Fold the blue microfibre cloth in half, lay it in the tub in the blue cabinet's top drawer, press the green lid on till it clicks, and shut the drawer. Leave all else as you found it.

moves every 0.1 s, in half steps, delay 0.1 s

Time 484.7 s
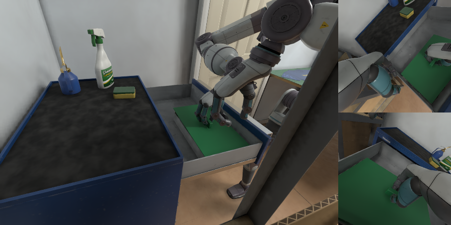C532 R547601401499600499406499467010t521543652i529573654m506573654e561541526 L551563351534594499594466499030t521467653i530416654m506417655e645510275

R502502501
R508504497498500499500
R513510494496498500500
R510508496
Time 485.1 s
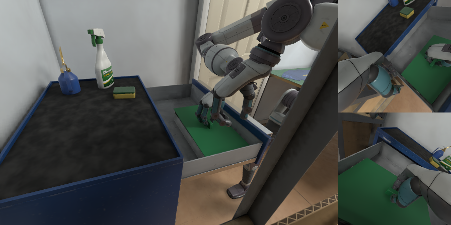C532 R548602401500600498406499467010t521543652i529573654m506573654e561541526 L551563351534594499594466499030t521467653i530416654m506417655e645510275

hold
hold
hold
R500500500
R501504498
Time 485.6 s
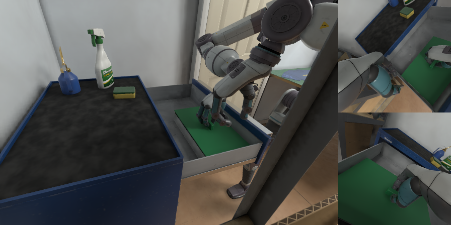C532 R549603400499600497406498466010t521543652i529573654m506573654e562542526 L551563351534594499594466499030t521467653i530416654m506417655e645510275

R501510496498498499500
R501514498
R500514500500500500500
R500514500
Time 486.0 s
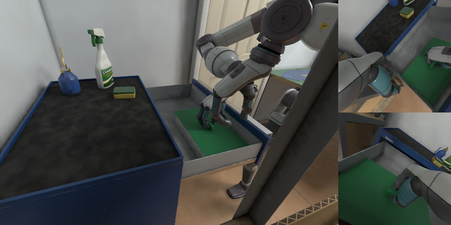C532 R549605400499600497406498466010t521543652i529573654m506573654e562543526 L551563351534594499594466499030t521467653i530416654m506417655e645510275

R500518500
R500520500
R500520500t504528489m500490496
R500520500
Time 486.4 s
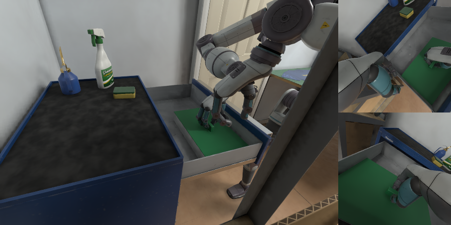C532 R549606400499600497406498466010t521543652i529573653m506573654e562544526 L552563352534594499594466499030t521467653i530416654m506417655e645510275

hold
R499522502
hold
hold
R500520500
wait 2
R498504499500500500500t502515495i500491497m500495498
R499506502t500501500i500499500m500499500
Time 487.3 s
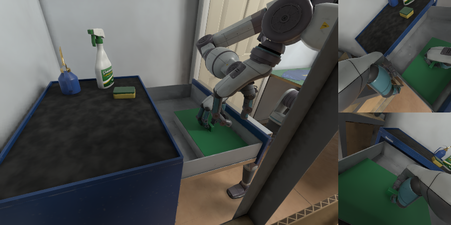C532 R549605400499600497406498466010t521543652i529573653m505573654e562544526 L552563352534594499594466499030t521467653i530416654m506417655e645510275

R500504500t500499500i500501500m500501500
R501492503
R499464504499500502500t500500499i500501500m500501500
R494432504499502508500i500501500m500501500e487476501
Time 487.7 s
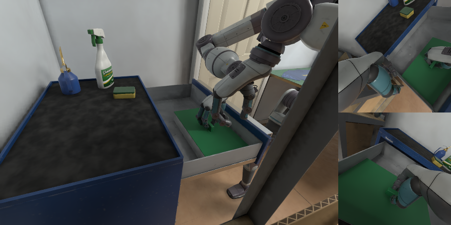C532 R549602400498600496406497466015t521540653i529575654m505575654e562543527 L551563351534594499594466499030t521467653i530416654m506417655e645510275

R493418508499502514500t500496500i500504500m500505500e484470502
R492424514499502519500t500495501i501505500m500506500e490474509
R495446517494502526500e503488519
R498466516489502532500t501497501i501502501e514502525
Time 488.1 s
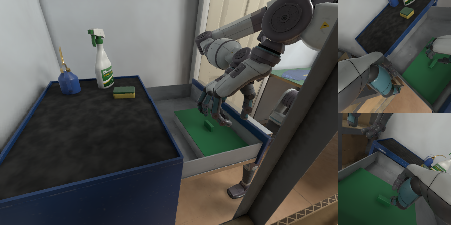C532 R547588402487599495407486467022t521537653i529579654m505580654e560539528 L551563351534594499594466499030t521467653i530416654m506417655e645510275

R501482520488500536500e521510530
R498482521487500538500i500501500e524510533
R498484521485500537500i500501500e525512534
R498486521485500537500e526512532
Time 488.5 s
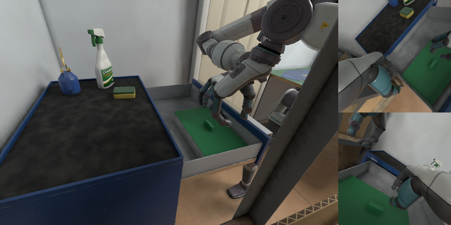C532 R546582406462591486414459470026t521535653i530581654m505581654e564539534 L551563351534594499594466499030t521467653i530416654m506417655e645510275

R502492522487500538500e527514530
R504490523487500538500e526514526
R512494529488500536500e529516529
R523496535487500538500e533518530
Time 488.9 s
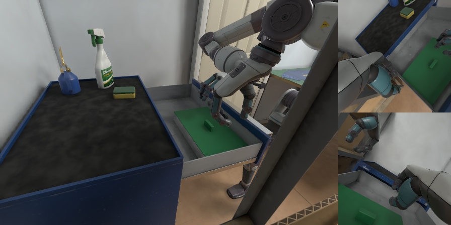C532 R545578410439576478428435475026t522535653i530581655m505581654e569541540 L551563351534594499594466499030t521467653i530416654m506417655e645509275

R541498544485500537500e539518531
R559504551485500537500e545522533
R570510556487502538500e547526529
R574512553488502536500e544528524
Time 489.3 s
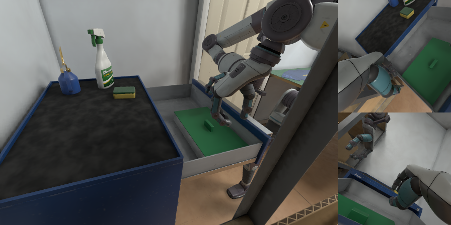C532 R554577419421555472448416482026t522535653i530581655m505581654e577545547 L551563351534594500594466499030t521467653i530416654m506417655e645510275

R577514550487500532500e542528519
R584520548491500529500e540530514
R593526543494500521500e542534508
R599530539495500513500e543536504
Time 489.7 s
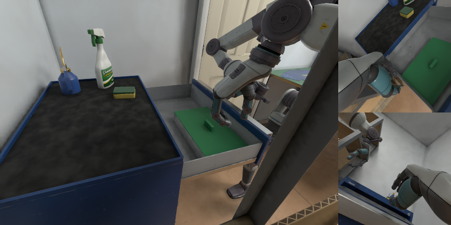C532 R573579430411533468469405489026t522535653i530581655m505581654e588552552 L551563351534594499594466499030t521467653i530416654m506417655e645510275

R601540538496500509500e545540501
R593550532498502510500e548544498
R561572520e562548501
R519592505499500502500e574544508
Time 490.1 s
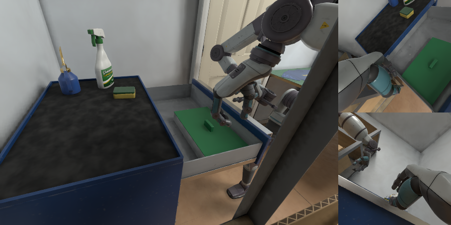C532 R591587436409526468475404492026t522535653i530581655m505581654e595558552 L551563351534594499594466499030t521467653i530416654m506417655e645510275

R468576487e560532511
R425542472e518512498
R402518465e480498486
R385510459e459492478
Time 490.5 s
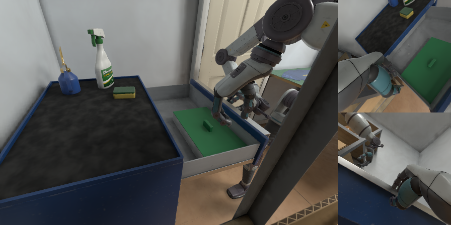C532 R583599434409525467476403493028t522535653i530584655m505581654e606565553 L552562352534594499594466499030t521467653i530416654m506417655e645510275

R383508458i500496500e456492476
R385506459i500494499e456492474
R389504460i500492499e459492473
R391504461i500491498e461492469
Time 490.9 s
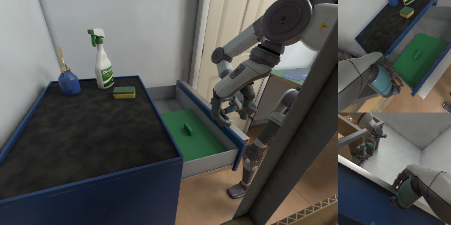C532 R559600425409525468476403493029t522534653i530587656m505581654e598563548 L551563351534594499594466499030t521467653i530416654m506417655e645510275

R393506460i500490498e461494467
R390506458i500489498e460494465
R388508458i500489498e461496463
R387508460i500488497e462496461
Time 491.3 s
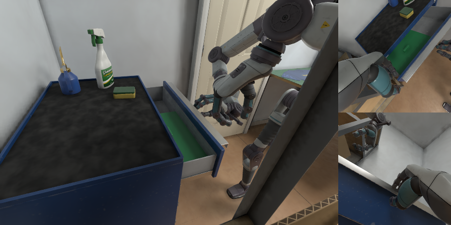C532 R537599418409525468476403493029t522534653i530586656m505581654e590562541 L552563352534594499594466499030t521467653i530416654m506417655e645510275

R390508458i500487497e462496459
R393508460i500486496e465496458
R406508465i501485496e468496461
R423502472i500499500e474496468
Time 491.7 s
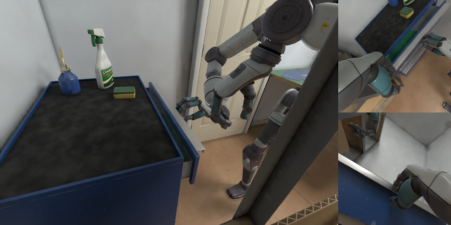C532 R513600409409525468476403493021t522535653i530573652m505579653e580562531 L551563351534594499594466499030t521467653i530416654m506417655e645510275

R443500480i500507502m501503502e482494476
R461500485i500508502m501503502e486496481
R474498490i500507502m500503502
R480502492i500506502m500503502
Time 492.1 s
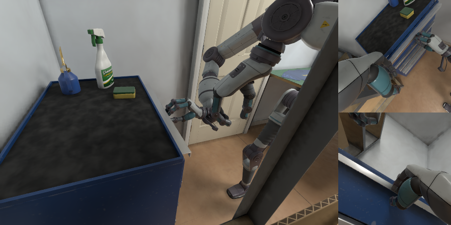C532 R504600406409526468475403492024t522535653i530577654m506580654e578561527 L551563351534594499594466499030t521467653i530416654m506417655e645509275

R485500494i500505501m500502501
Rm500501500
Ri500500499m500499499
R502500501i500498500
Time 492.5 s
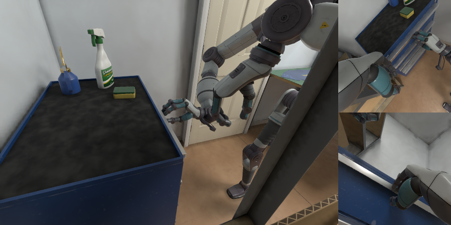C532 R501600405409526468475404492028t522535653i530583655m506583655e577561526 L551563351534594499594466499030t521467653i530416654m506417655e645510275

hold
Ri500499500
R519500507t500496500i500503500m500503500
R551496518t500493500i500507500m500507500
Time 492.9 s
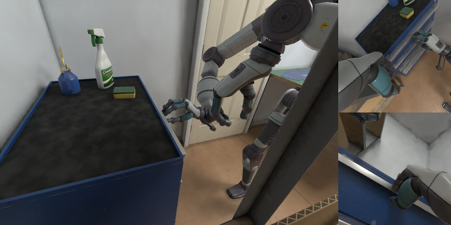C532 R502600405409526468475404492027t522535653i530581655m506582655e577561526 L551563351534594499594466499030t521467653i530416654m506417655e645510275

R579494529t500490500i500510500m500510500e522500537
R596490536t500491500i500509500m500509500e526498543
R598490535501500503500e529500540
R587494530e528502533
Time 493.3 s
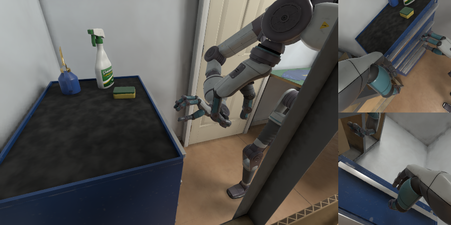C532 R522599412409527468475404491049t521523653i530593655m506593655e583561536 L551563351534594499594466498030t521467653i530416654m506417655e645510275

R558496521t500499500e520502521
R527500508e510502508
Re502502501
R500500500
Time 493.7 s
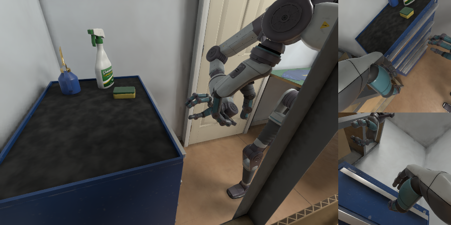C532 R529598415409526468475403491051t521522653i530593655m506594655e586561539 L551563351534594499594466499030t521467653i530416654m506417655e645510275

hold
hold
hold
hold
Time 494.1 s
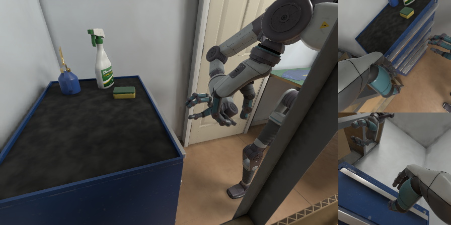C532 R529598415409526468476403491051t521522653i530593655m506594655e586561539 L551563351534594499594466499030t521467653i530416654m506417655e645510275

hold
hold
hold
hold
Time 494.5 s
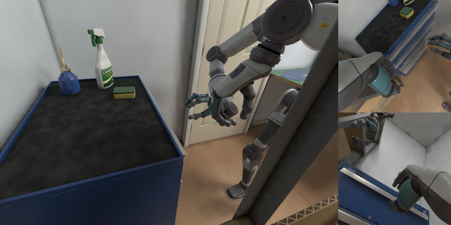C532 R529598415409526468476403491051t521522653i530593655m506594655e586561539 L551563351534594499594466499030t521467653i530416654m506417655e645510275

hold
hold
hold
hold
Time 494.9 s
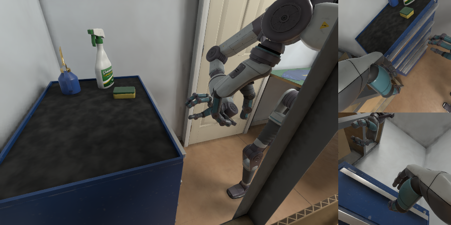C532 R530598415409526468476403491051t521522653i530593655m506594655e586561539 L551563351534594499594466499030t521467653i530416654m506417655e645510275

done
